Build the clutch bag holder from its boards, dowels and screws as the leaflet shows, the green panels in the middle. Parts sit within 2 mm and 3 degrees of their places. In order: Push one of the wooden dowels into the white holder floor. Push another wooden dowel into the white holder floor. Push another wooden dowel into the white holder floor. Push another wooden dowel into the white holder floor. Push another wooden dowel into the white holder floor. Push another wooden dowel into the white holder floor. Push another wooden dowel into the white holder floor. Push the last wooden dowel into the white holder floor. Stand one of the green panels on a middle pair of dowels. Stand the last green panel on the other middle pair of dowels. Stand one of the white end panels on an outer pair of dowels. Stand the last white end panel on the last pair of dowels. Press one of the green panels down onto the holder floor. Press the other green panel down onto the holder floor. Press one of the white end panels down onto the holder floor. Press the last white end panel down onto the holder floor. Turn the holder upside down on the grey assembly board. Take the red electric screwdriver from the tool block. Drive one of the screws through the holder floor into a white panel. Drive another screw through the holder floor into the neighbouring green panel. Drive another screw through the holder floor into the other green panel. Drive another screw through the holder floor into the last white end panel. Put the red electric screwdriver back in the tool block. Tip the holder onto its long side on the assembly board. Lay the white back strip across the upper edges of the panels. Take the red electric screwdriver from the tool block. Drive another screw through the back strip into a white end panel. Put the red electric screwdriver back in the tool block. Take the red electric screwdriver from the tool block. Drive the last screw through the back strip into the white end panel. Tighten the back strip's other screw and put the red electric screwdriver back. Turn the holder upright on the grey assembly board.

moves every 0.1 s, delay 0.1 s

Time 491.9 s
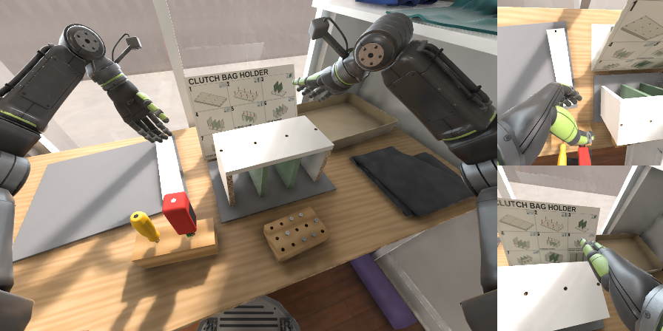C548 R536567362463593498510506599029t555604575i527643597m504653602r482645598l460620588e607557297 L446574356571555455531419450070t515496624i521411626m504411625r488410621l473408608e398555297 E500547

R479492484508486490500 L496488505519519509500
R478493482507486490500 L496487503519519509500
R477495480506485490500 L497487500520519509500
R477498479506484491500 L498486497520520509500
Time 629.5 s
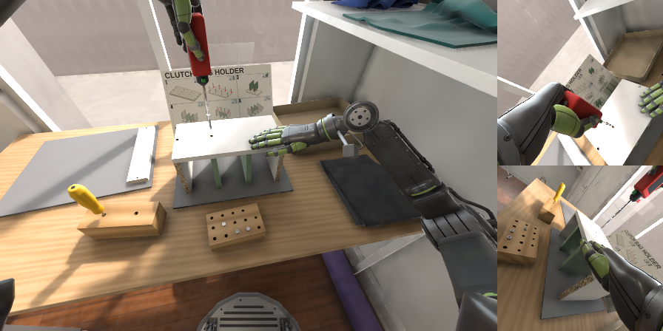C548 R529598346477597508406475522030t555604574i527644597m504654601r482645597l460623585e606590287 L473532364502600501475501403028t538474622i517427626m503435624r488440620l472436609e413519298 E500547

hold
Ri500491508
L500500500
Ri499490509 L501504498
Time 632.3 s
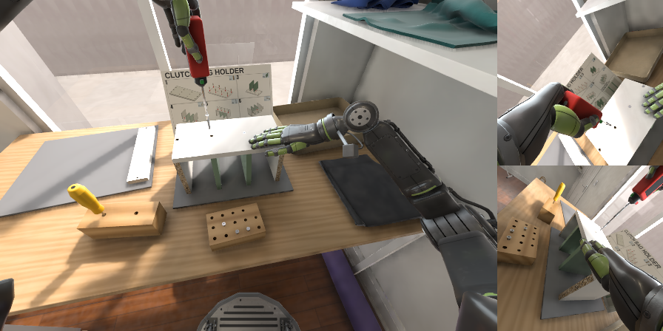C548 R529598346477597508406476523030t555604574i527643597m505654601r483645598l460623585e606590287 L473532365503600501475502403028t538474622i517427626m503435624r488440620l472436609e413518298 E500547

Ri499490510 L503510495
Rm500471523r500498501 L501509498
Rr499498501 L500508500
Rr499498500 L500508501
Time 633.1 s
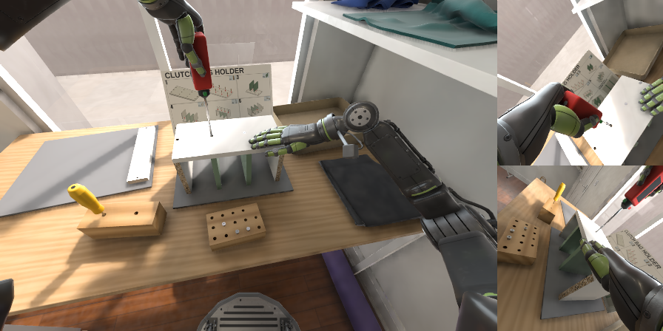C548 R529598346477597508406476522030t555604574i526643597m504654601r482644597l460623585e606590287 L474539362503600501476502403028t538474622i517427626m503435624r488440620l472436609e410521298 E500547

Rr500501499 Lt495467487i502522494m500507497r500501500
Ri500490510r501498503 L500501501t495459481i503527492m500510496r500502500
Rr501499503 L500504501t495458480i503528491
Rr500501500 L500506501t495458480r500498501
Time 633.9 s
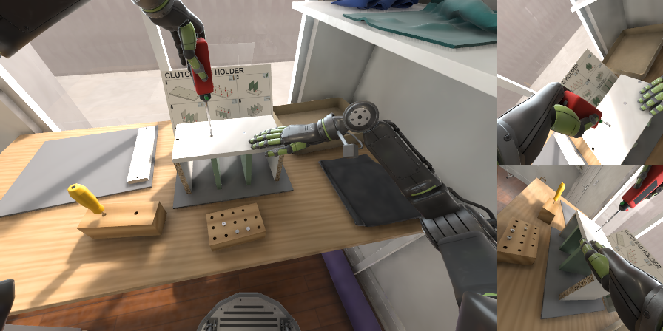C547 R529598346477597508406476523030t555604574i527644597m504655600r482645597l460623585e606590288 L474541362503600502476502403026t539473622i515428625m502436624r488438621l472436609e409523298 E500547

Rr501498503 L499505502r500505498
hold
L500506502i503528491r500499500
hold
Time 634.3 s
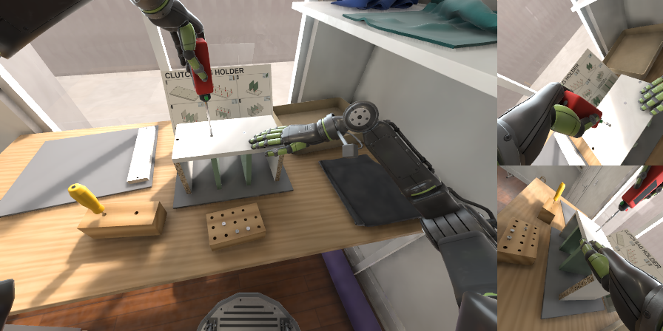C547 R529598346477597508406476523030t555604574i527644597m504655600r482645597l460623585e606590288 L474541363503600502476502403026t539473622i516428625m502436624r488443619l472436609e409523298 E500547

L500506502
L500507502i504527492r500502500
hold
L500507502
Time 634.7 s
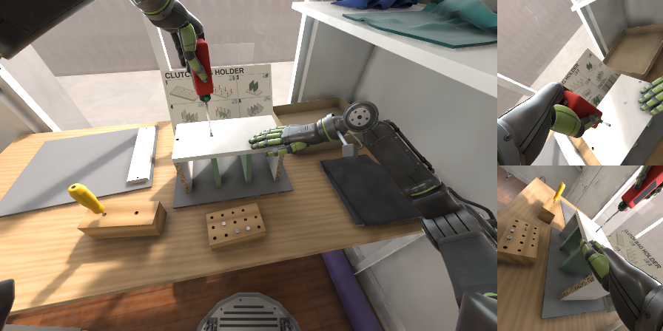C547 R529598346477597508406476523030t555604574i527644597m504655600r482645597l460623585e606590288 L474542363503600502476502403025t540473622i515428625m502437624r488442620l472436609e409523298 E500547

Rr500497503 L500507502r500496501
L500507502
Ri500490511 L500507502
L500508502r500503499
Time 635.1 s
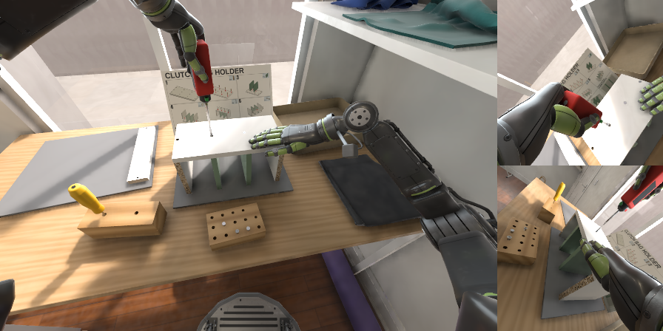C547 R529598346477597508406476523031t555604574i527644597m504655600r482645597l460623585e606590288 L474542363503600502476502403025t540473622i515428625m502437624r488439621l472436609e409523298 E500547

Ri500490510
Ri500490510 L500508503
Rr501497504 L500508503r500499501
Ri501491509 L500508502
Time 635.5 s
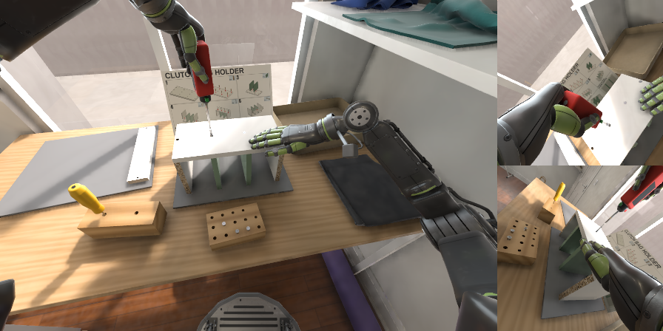C547 R529598346477597508406476523031t555604574i526644597m504655600r482645597l460623585e606590288 L474542363503600502477502403025t540473622i515428625m502437624r488442620l472436609e409523298 E500547

L500508502r500497501
Rm502470524r501497503 L500509502r500497501
Rr501498502
Rr501497503 L500509503r500501499
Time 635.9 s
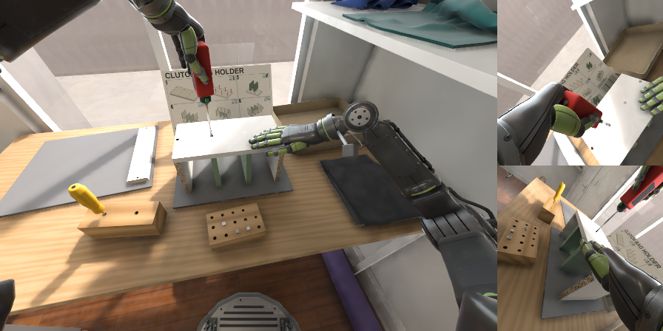C547 R529598346477597508406476523031t555604574i527644597m504655600r482645597l460623585e606590288 L474543363503600502477503403025t540473621i515428625m502437624r487438622l472436609e408523298 E500547

L500509503
Rm502470524 L500509502
L500510502r500503499
hold
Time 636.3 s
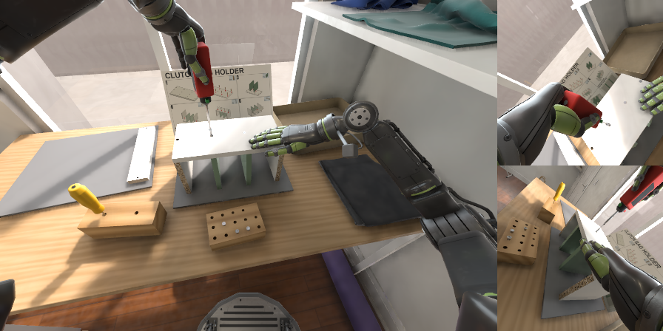C547 R529598346477597508406476523031t555604574i527644597m504655600r483645597l460623585e606590288 L474543363503600502477503403025t541473621i515428625m502437624r488441620l472436609e408524298 E500547

Rr500497504
L500510503r500498501
Ri500491509
L500510502
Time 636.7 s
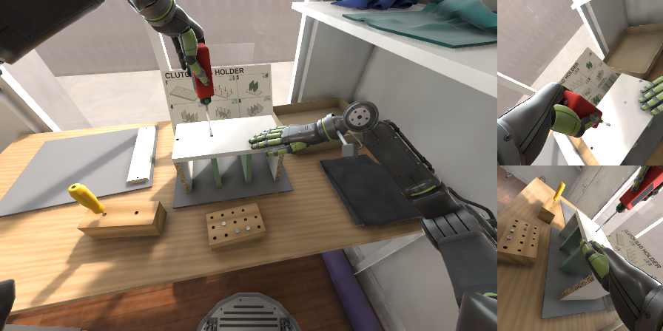C547 R529598346477597508406476523031t555604574i527644597m504655600r482645597l460623585e606590288 L474544363503600502477503403025t541472621i515428625m502437624r488441620l472436609e408524298 E500547

Ri500490509r500496504 L501510502
L501510502
Rr500497503 L501511503
Ri500490509
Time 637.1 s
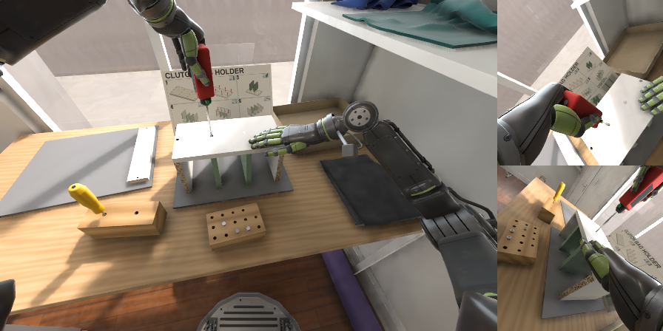C547 R529598346477597508406476523030t555604574i527643596m504655600r482645597l460623585e606590288 L474544363503600502477503403025t541472621i515428625m502437624r488440621l472436609e408524298 E500547

Ri500489510 L500511502
hold
Rr501496504 L501511503
L501511503
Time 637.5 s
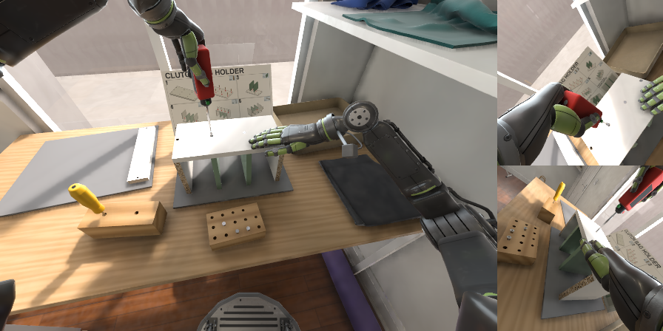C547 R529598346477597508406476523030t555604574i527643596m504655600r482645597l460623585e606590288 L474545363503600502478503403024t541472621i515428625m502438624r488440621l472436609e408524298 E500547

hold
Ri500489511 L500511502t491460482m502507497
L501511502
L501511502
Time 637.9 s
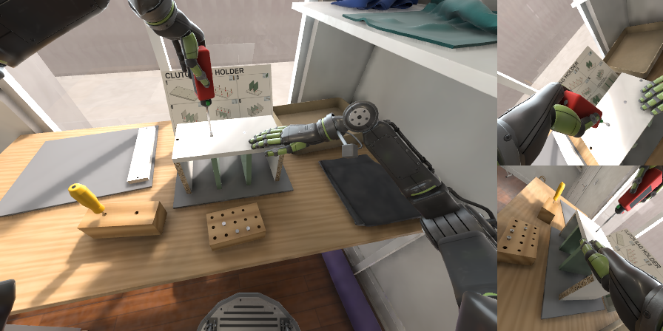C547 R529598346477597508406476523030t555604574i527643597m504655600r482645597l460623585e606590288 L474545363503600502478503402025t541472621i515428625m503437624r488440621l472436609e408525298 E500547

L501511502
Ri500489511 L501512503t490460482m501508496
hold
Ri500490511 L501512502
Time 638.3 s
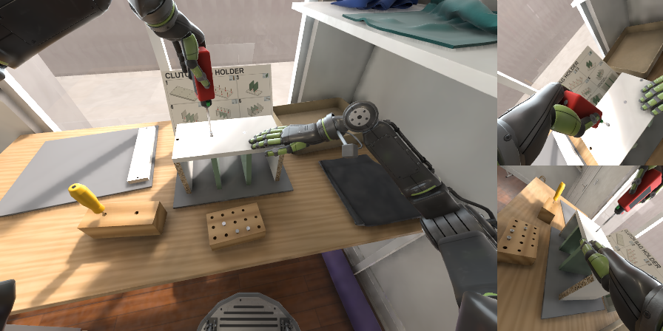C547 R529598346477597508406476523030t555604574i527643597m504655600r482645597l460623585e606590288 L474546363503600502478503402024t541472621i515428625m503437623r488440621l472436609e408525299 E500547

hold
hold
Ri501491509 L500512503
Ri501490510r500496504
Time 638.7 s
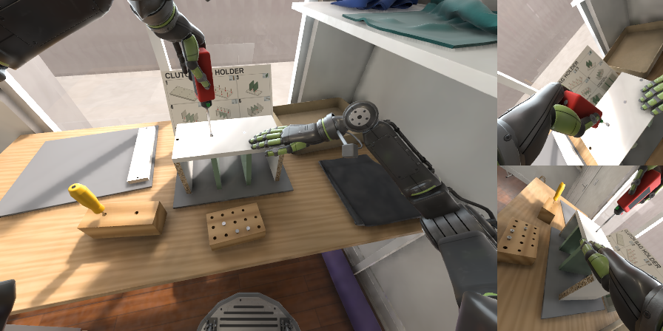C547 R529598346477597508406476523031t555604574i527644597m504655600r482645597l460623585e606590288 L474546363503600502478503402024t541472621i515428625m503438623r488440621l472436609e408525299 E500547

L501512502
Ri501491509r500496505 L501512502
hold
L501512502
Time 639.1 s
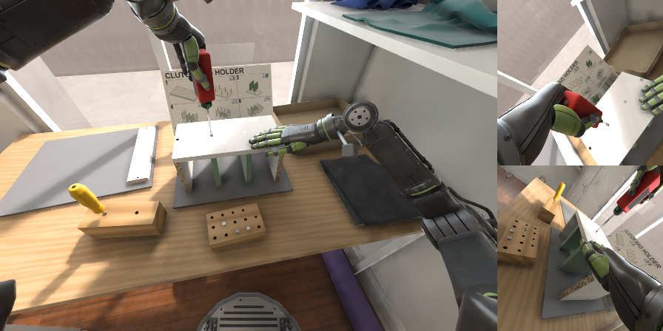C547 R529598346477597508406476523031t555604574i527644597m504655600r482645597l460623585e606590288 L474547363503600502479503402024t541472621i515428625m503438623r488440621l472436609e408525299 E500547

L501512502
hold
L501512502
L501512502t488460482i505527492
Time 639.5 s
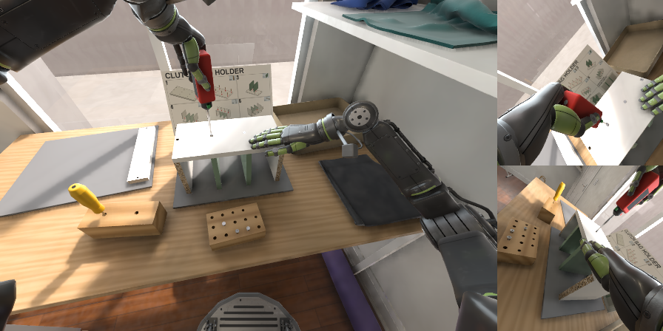C547 R529598346477597508406476523030t555604574i527644597m504655600r482645598l460623585e606590288 L474547363503600502479503402024t541472621i515428625m503438623r488440621l472436609e407525299 E500547

Ri500491508
L501512502
Ri500490509 L501512502
L501512502
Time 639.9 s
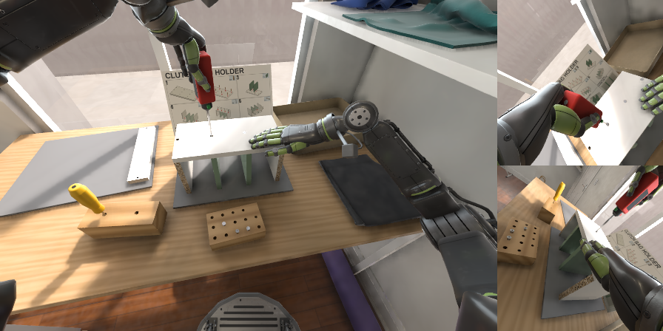C547 R529598346477597508406476523030t555604574i527643597m504655600r482645598l460623585e606590288 L474548363503600502479503402025t541473621i517428625m503438623r488440621l472436609e407526299 E500547

Rr501496504 L501512502i503528491
L501512502
L501512502
L501513503e497503499
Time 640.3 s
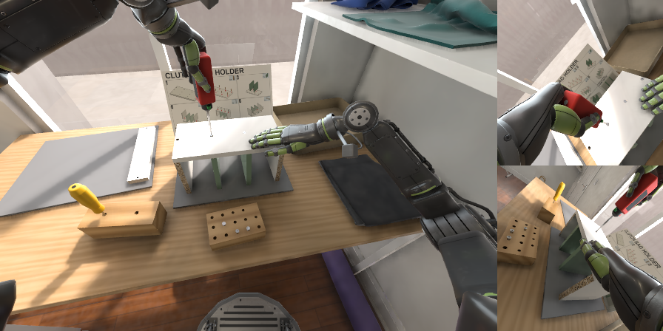C547 R529598346477597508406476523030t555604574i527643597m504655600r482645597l460623585e606590288 L474548363503600502479503402024t542472621i516428625m503438623r488440621l472436609e407526299 E500547

hold
Ri501490510 L501513502
hold
L502513502
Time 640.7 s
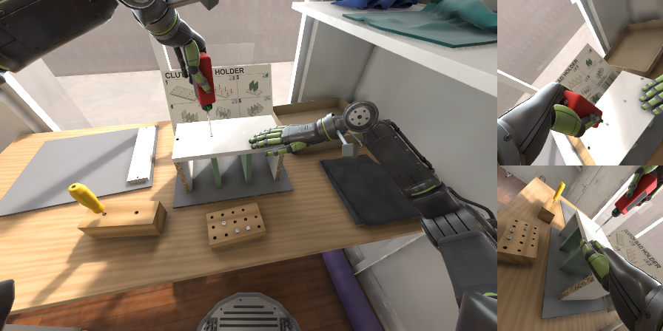C547 R529598346477597508406476523030t555604574i527643597m504655600r482645597l460623585e606590288 L474548363503600502480503402024t542472621i516428625m503438623r488440621l472436609e407525298 E500547

Ri500489511
L501513502t482459481i504529490
Ri500490510 L501513502
hold
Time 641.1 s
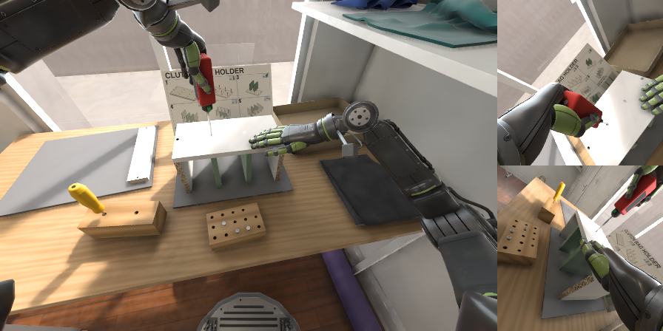C547 R529598346477597508406476523030t555604574i527643597m504655601r482645597l460623585e606590288 L474549363503600502480503402024t541472621i516428625m503438623r488440621l472436609e407525298 E500547

hold
hold
hold
L501513502
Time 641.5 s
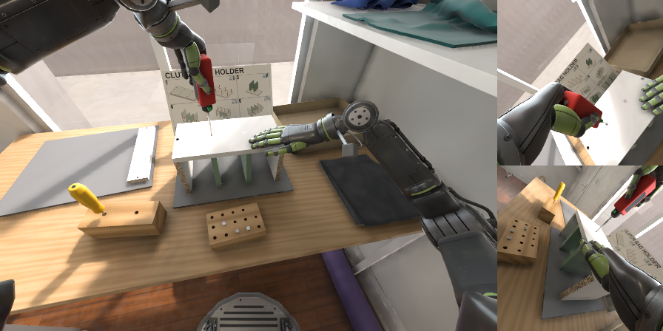C547 R529598346477597508406476523030t555604574i527643597m504655601r482645597l460623585e606590288 L474549363503600502481503402024t541472621i515428625m503438623r488440621l472436609e407525298 E500547

hold
Ri501490510
hold
Rr500497504
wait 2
Rr500498503
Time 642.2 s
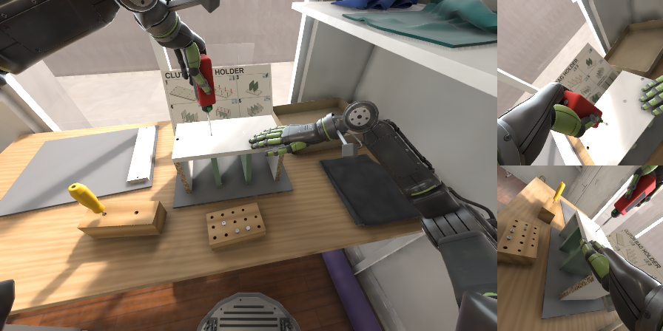C547 R529598346477597508406476523030t555604574i527643597m504655600r482645598l460623585e606590288 L474549363503600502481503402024t541472621i515428625m503438623r488440621l472436609e407525298 E500547

hold
hold
Rr501497503 L501514503
hold
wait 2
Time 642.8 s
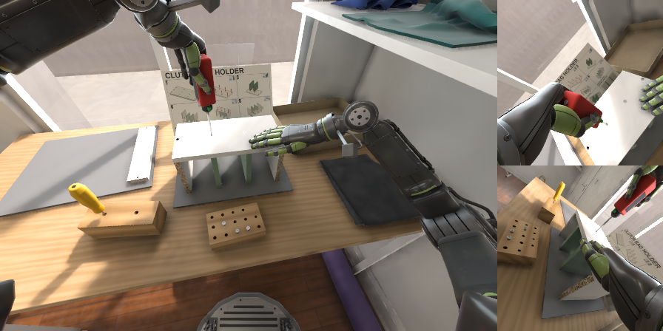C547 R529598346477597508406476523030t555604574i527643597m504655600r482645597l460623585e606590288 L474549363503600502481503402024t541472621i515428625m503438623r488440621l472436609e407525299 E500547

Rr501496503
hold
hold
Rr500498503
hold
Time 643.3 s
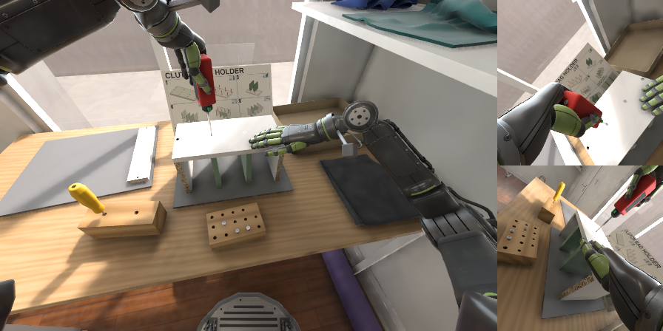C547 R529598346477597508406476523030t555604574i527643597m504655600r482645597l460623585e606590288 L474549363503600502481503402024t541472621i515428625m503438623r488440621l472436609e407525299 E500547

hold
Rr500496504 L501506501499496501500t482462484i505527492m502506498
L501500501499488501500t481464486i505525493
L501499501500491500500t482466488i504525493m501506498
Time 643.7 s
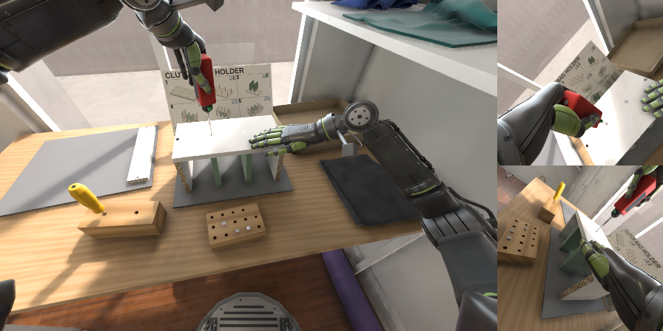C547 R529598346477597508406476523030t555604574i527643597m505655600r483645597l460623585e606590288 L474549362502600501492502400027t539474622i518427626m504436624r488440621l472436609e409523298 E500547

Rr500496505 L500499501t484466488i502525493
L499498501t485467488i502524493
Ri499490511 L499497501m501507497
Rm501470523r500496504 L500495501t486468489i502523494
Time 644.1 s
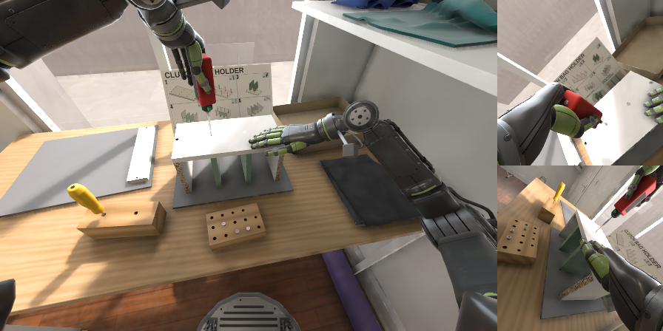C548 R529598346477597508406476523030t555604574i528643597m505655600r483645598l460623585e606590288 L474549362503600502494502400028t538474622i518427626m503435624r488440621l472436609e409523298 E500547

Ri499490510 L500492501
Ri499491509m500470523r499496504 L500484501t487469489
L500473500501502500500
L501469496500503501500t492468489i501523494r500499500
